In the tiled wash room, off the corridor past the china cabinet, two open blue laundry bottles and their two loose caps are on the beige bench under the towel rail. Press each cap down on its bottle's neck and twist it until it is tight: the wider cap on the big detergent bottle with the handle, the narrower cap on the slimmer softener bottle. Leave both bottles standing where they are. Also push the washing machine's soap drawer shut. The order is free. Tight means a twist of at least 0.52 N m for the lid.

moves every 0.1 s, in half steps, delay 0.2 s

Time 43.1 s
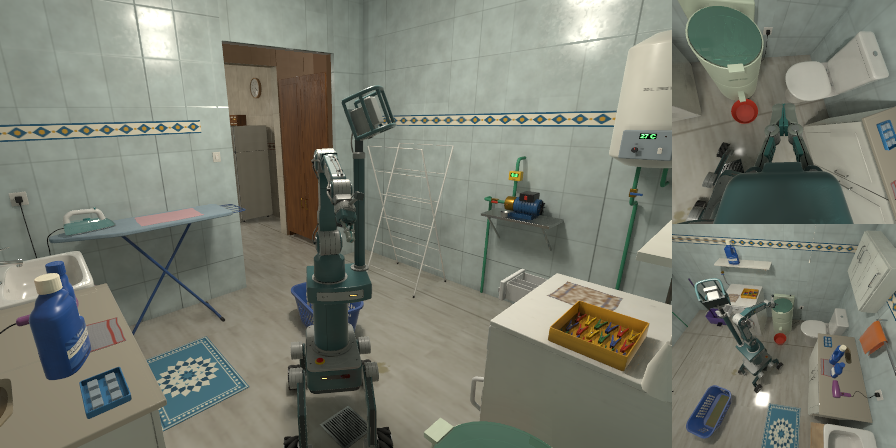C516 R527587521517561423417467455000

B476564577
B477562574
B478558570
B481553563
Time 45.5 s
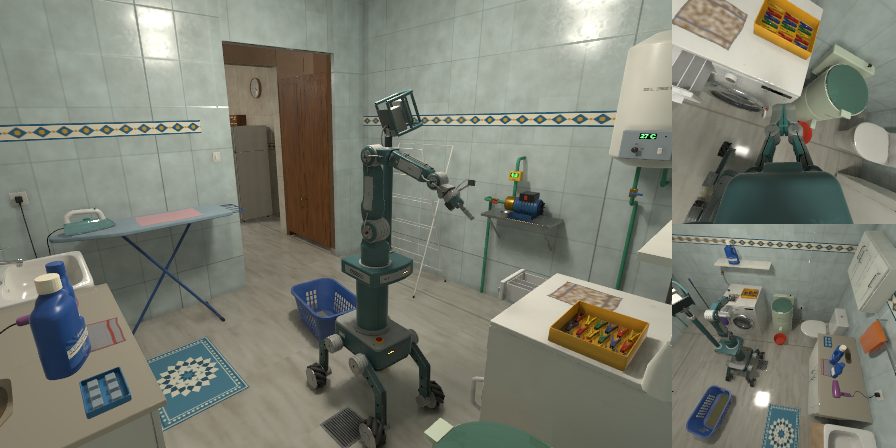C516 R637597593555561443453466419000

R551584570501480499500
R549582569501478499500
R540568558500482500500
R533554548500486500500
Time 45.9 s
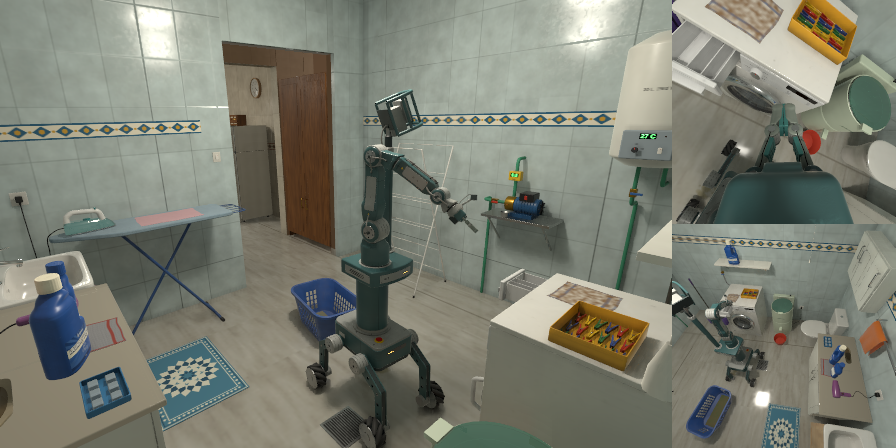C516 R647615607563561452465466412000

R529546544500488500500
R533552548500486500500
R543568558499484499500
R551578567500482497500
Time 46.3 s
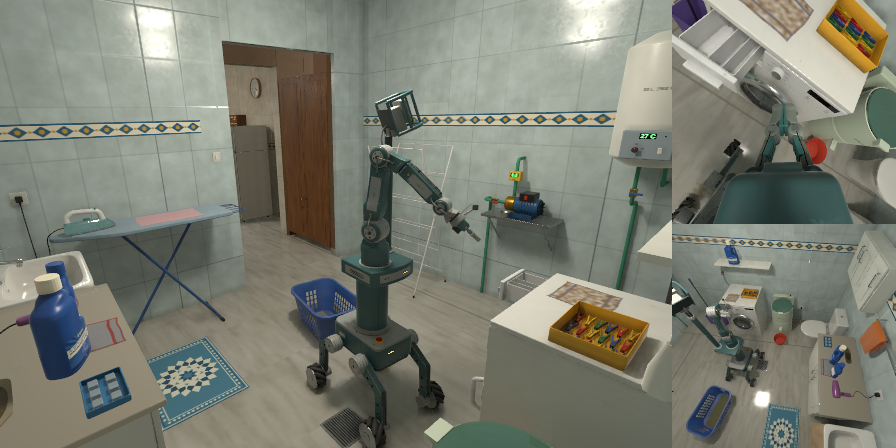C516 R655627617567561458475466409000

R552584572501480499500
R551582570501478499500
R551584570500480497500
R551584570500480497500
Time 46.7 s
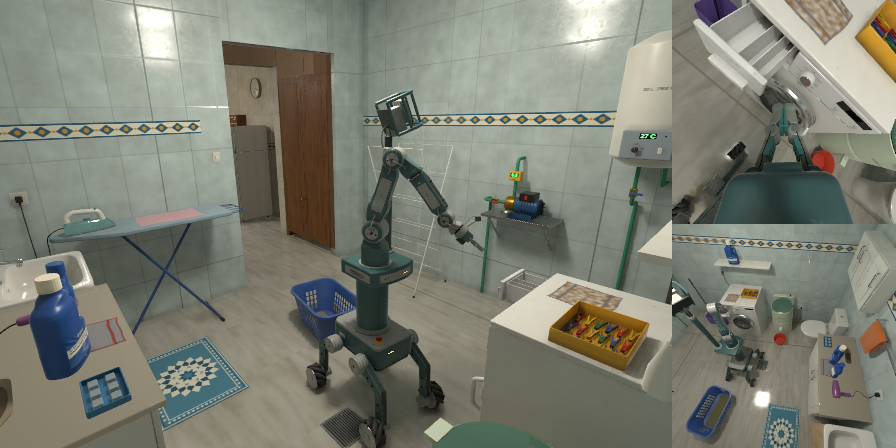C516 R666645631573561468487466407000

R551582570499480499500
R551582567500482497500
R554584565500482497500
R563582551500484497500
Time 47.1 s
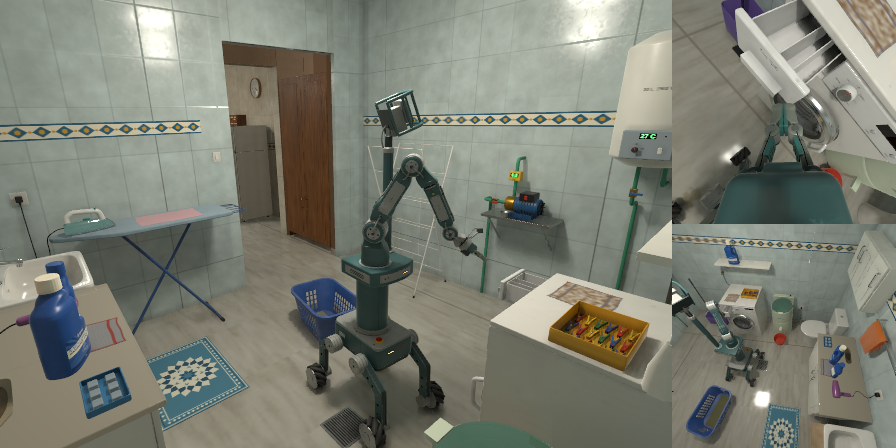C516 R678664646577560478499466406000

R574580527500490497500
R575568499500496494500
R565544473500502494500
R554522456500506497500
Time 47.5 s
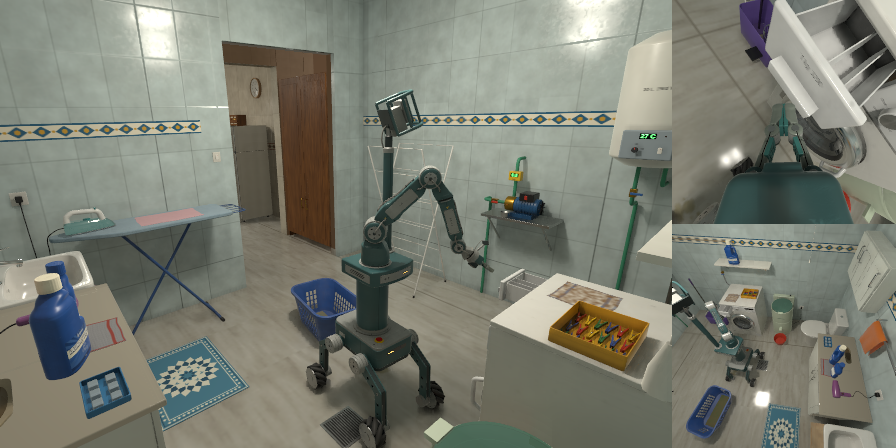C516 R693682653580558483506465406000

R548506448500508497500
R543498447499508496500
R542496445499508496500
R543494444499506496500
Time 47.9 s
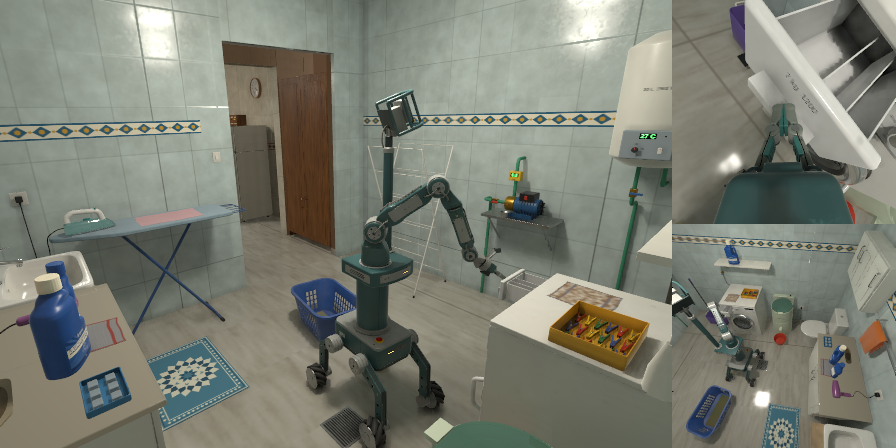C516 R704685643580556479500465406000

R543494444500506497500
R542494445500508497500
R542496445499508496500
R542496448497506497500
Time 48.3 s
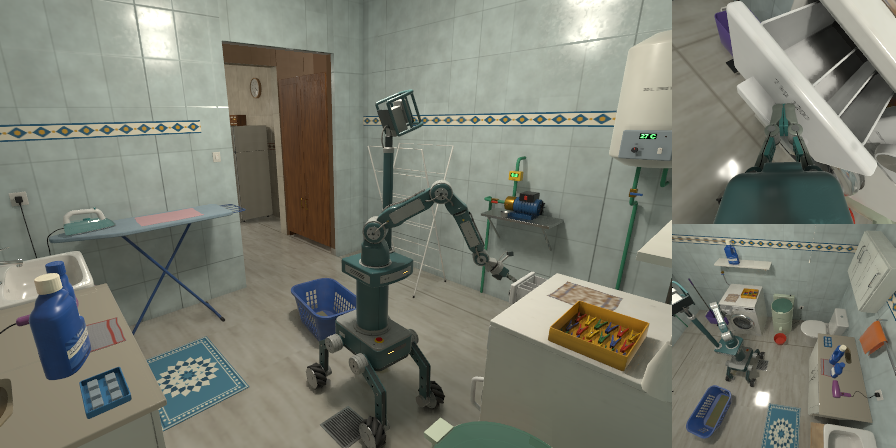C516 R714685631580554475495465407000

R539496451497506497500
R535496455
R530496462500504497500
R525494469500504497500
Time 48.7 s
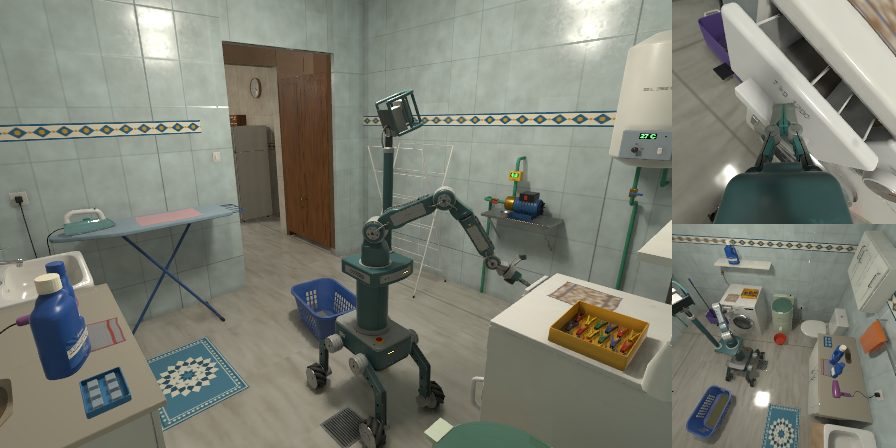C516 R723685620580553471491464407000

R520494474
R512494481499502499500
R508496488499502499500
R503498494
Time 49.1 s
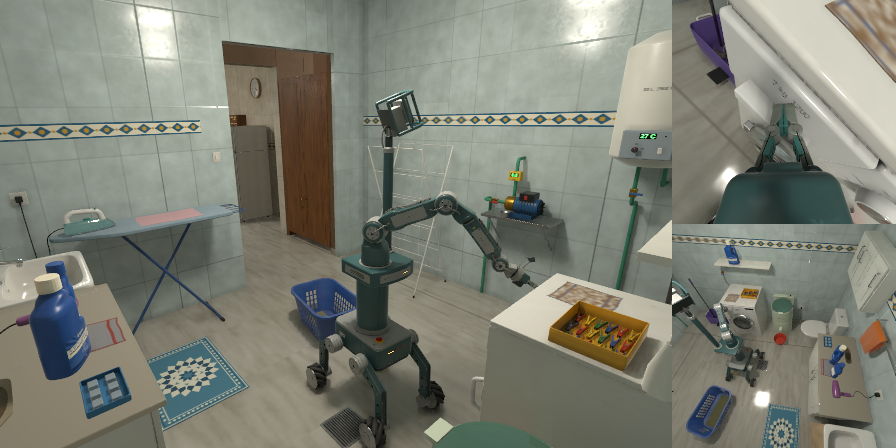C516 R727685614580552470488464408000

hold
hold
R487496515500498500500
R470492536501496501540
R451482559503494503540
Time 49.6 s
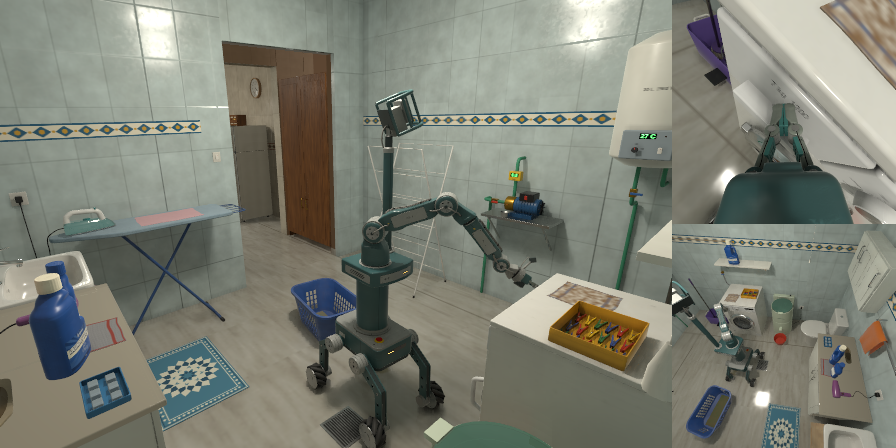C516 R727685614580551469488463408000

R437472571501492504540
R433462575501492504540
R440458571501492504540
R457464550501494501525
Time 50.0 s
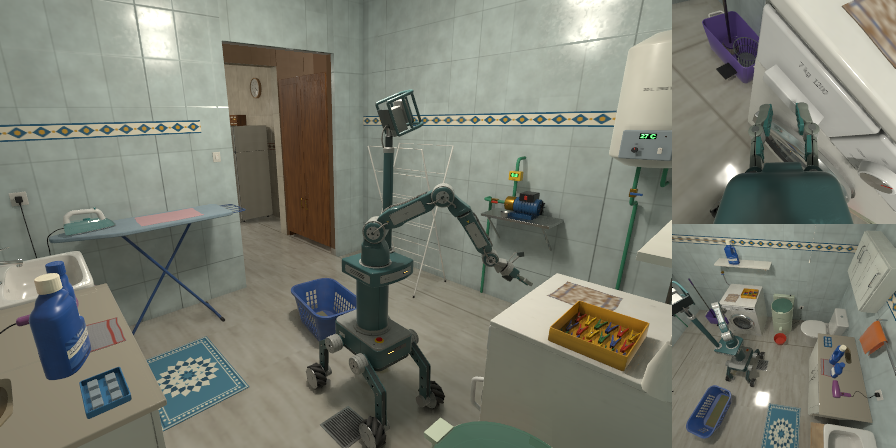C516 R715680628580554474494464407045

R472474531501496501500
R485486514
R494492505500498500500
hold
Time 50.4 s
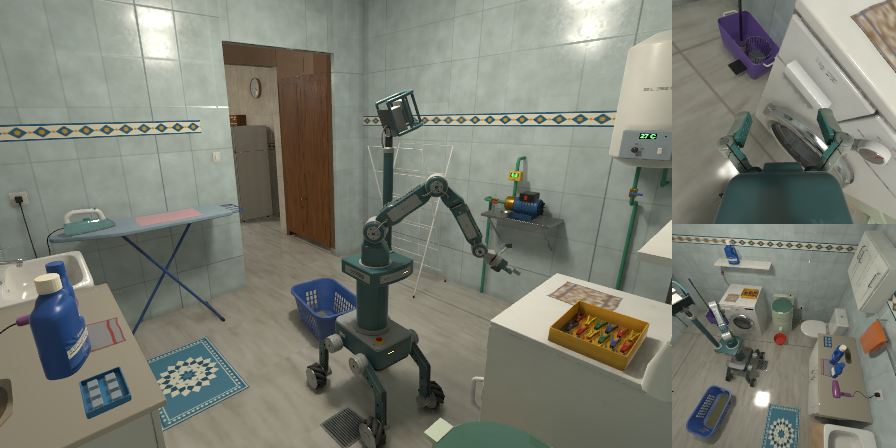C516 R709675636580555477497465406070

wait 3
R499496501
R500494503
hold
hold
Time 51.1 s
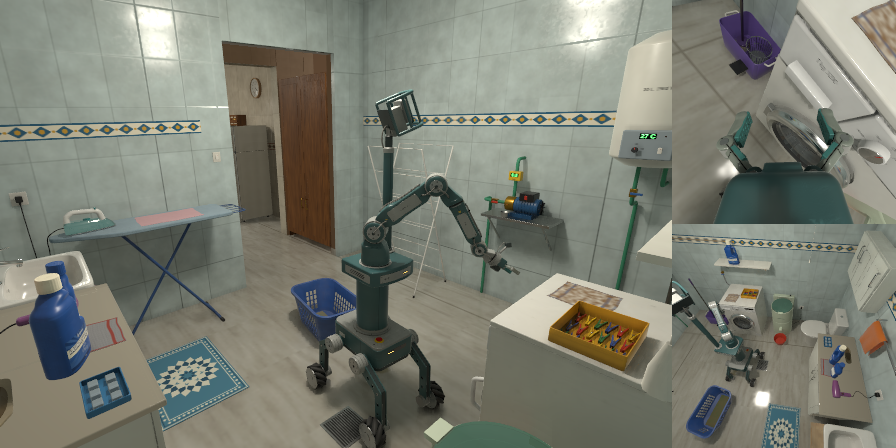C516 R709675636580555477498465406070

hold
hold
hold
hold
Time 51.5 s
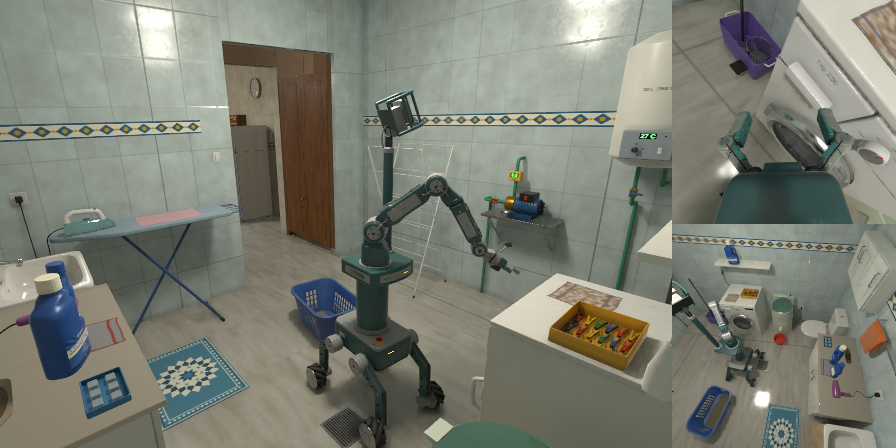C516 R709675636580555477498465406070

hold
hold
hold
hold
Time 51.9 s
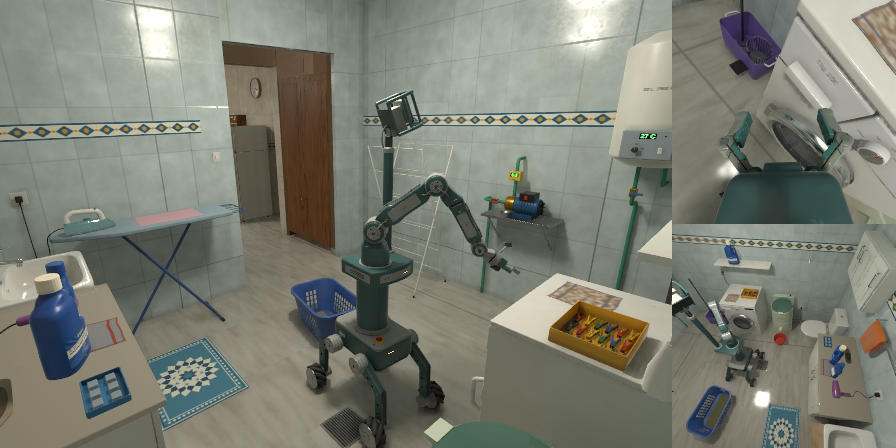C516 R709675636580555477498465406070

done
